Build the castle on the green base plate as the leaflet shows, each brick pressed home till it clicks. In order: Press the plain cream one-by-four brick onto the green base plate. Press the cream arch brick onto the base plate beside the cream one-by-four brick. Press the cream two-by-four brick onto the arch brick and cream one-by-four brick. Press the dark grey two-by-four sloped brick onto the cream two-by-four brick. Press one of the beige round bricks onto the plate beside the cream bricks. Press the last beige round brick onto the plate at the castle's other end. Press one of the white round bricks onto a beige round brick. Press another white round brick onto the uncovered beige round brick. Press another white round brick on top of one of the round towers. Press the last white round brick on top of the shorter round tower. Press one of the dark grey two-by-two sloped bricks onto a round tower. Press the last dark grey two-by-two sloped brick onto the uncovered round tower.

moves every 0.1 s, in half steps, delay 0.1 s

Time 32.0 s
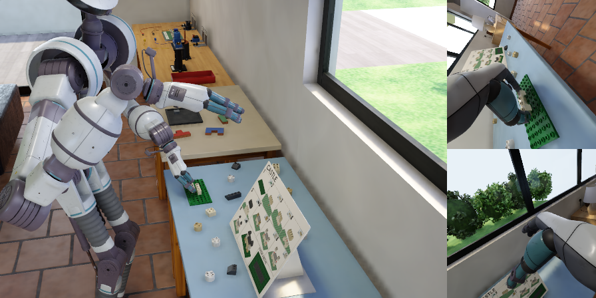C527 R496625552557561555576487436119t521486652i530630654m506630655e368680520 L466771694552584514476499597037t522480653i522402654m509444579e376719809

L510510504
L510510504
L510510503
L505508502499500498500
L503504501
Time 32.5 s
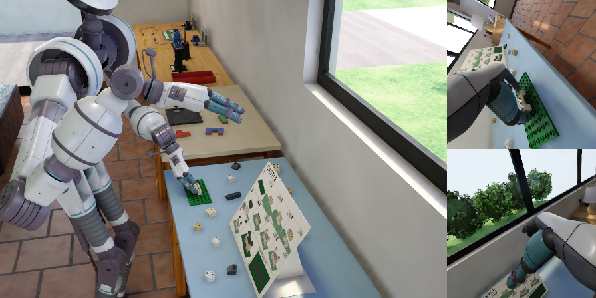C527 R497625552557561555576487436119t521486652i530630654m506630655e368680520 L468773695552584514476499597037t522480653i522402654m509444579e377719810

L500504500
L500504500
L500504500
L500504500
hold
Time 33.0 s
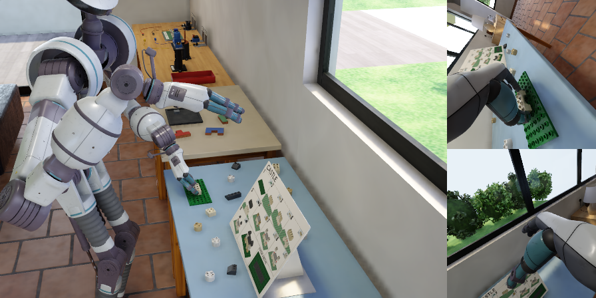C527 R496625552557561555576487436119t521486652i530630654m506630655e368680520 L468774695552584514476499597036t521480653i521402654m509444579e377719809

hold
L502504499t503472495i504527495
Lt503471495i504529495
L502508499t503471494
L502514499
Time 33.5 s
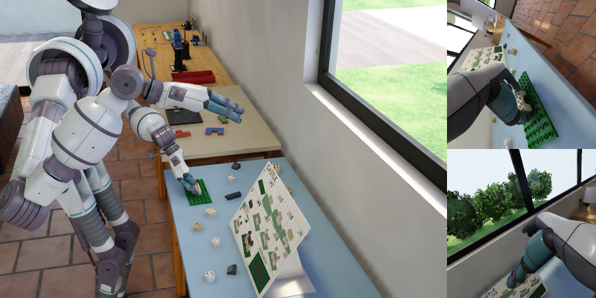C527 R496625552557561555576487436119t521486652i530630654m506630655e368680520 L468774695552584514476499597036t521480653i522403654m509444579e377719809

L502516499
L503518501
L503520501
L503522501
hold
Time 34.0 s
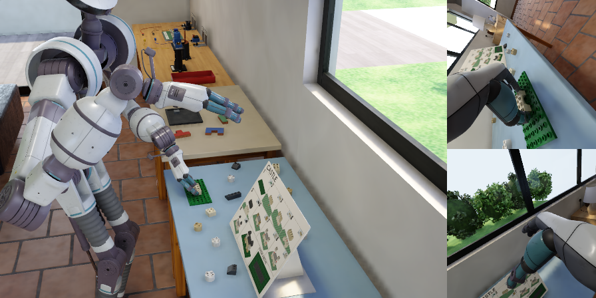C527 R496625552557561555576486436119t521486652i530630654m506630655e368680520 L468775695553584513475500597037t520481653i521403654m509444579e376719809

hold
L503518501
L503514501
hold
L503514501
hold
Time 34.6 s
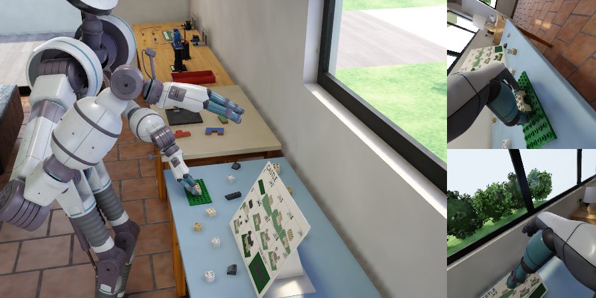C527 R496625552557561555576487436119t521486652i530630654m506630655e368680520 L468775695553584513475500597037t520481653i521403654m509444579e375720809

hold
L502510499t502485498i502515498
L502506499t499500500i500501500
L502504499t500501500i500499500
L500502500
Lt500499500i500499500
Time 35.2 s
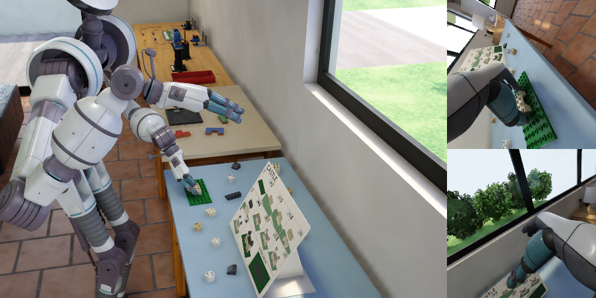C527 R496625551557561555576487436119t521486652i530630654m506630655e368680520 L468775694553584514475500597040t520483653i521402654m509444579e376720809

L500500500t501500500i500499500
Lt500504500i500495500m500500501
L500500500t501506500i501494500m500501506
Lt501505500i501496500m500502509
Lt501502500i500499500m500502509
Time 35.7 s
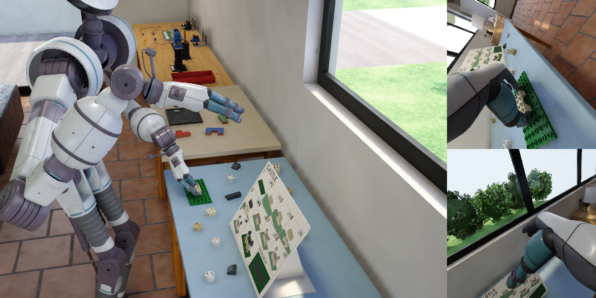C527 R496625552557561555576486436119t521486652i530630654m506630655e368680520 L468775695552584514476499597045t520486653i521397654m509445581e377720809

L500498500t501500500m500500507
L500486500i500501500m500499505
L500476500t500499500
L500472500
L499476503501500502500m500500501
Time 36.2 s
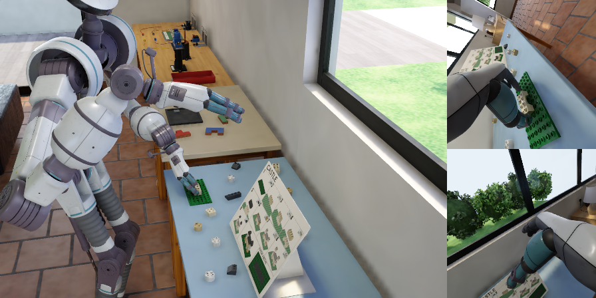C527 R496625552557561555576486436119t521486652i530630654m506630655e368680520 L468772695553584514476499597047t521488653i521396654m509445592e377719809

L499486507497500510500
L502494514495500519500
L503498523494500528500
L502498525494500533500
L501498528492500533500
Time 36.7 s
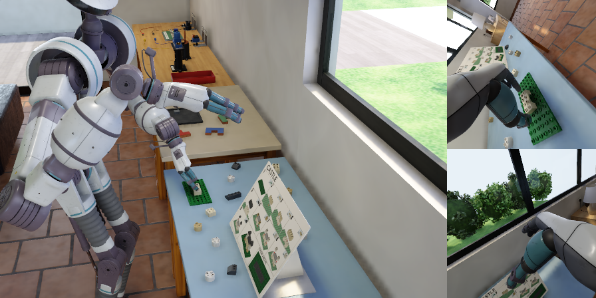C527 R496625551557561555576487436119t521486652i530630654m506630655e368680520 L468769697542590511476499597046t521488653i522397654m509445593e385715815

L502498527492500533500
L502498527493500535500
L502500525492498533500
L502504521493498526500
L500512515495500519500
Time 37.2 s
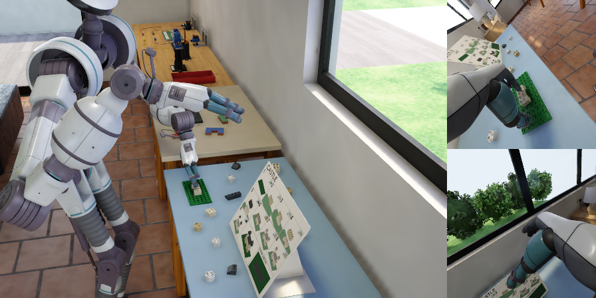C527 R496625552557561555576487436119t521486652i530630654m506630655e368680520 L467768704513599505476498597046t521488653i522397654m509445593e398705823

L499516509
L499520503
L500522500
L500526500
L499530503i499496501
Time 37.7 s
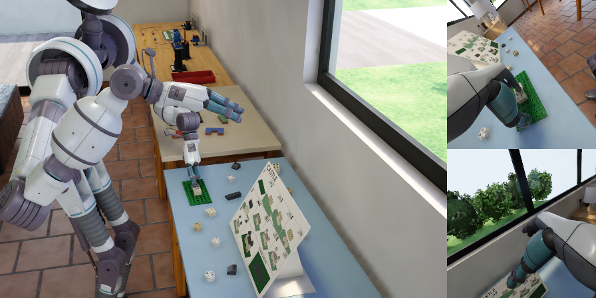C527 R496625552557561555576486436119t521486652i530630654m506630655e368680520 L466771705505600501476500597045t521488653i522399654m509445593e400702825

L500532504i500495501
Li500494501
L502530504i500493501
L502524504i501493501
L502516504i501492501
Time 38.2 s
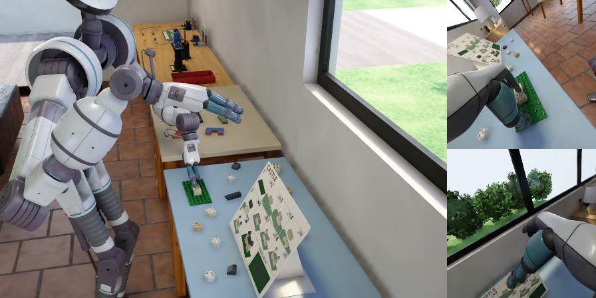C527 R496625552557561555576487436119t521486652i530630654m506630655e368680520 L466771705506600498476504597044t521488653i521400654m509445593e399701826

L503510501i501492501
L502504499i501492501
L502498499i501492501e502514488
L500490500
L499482498
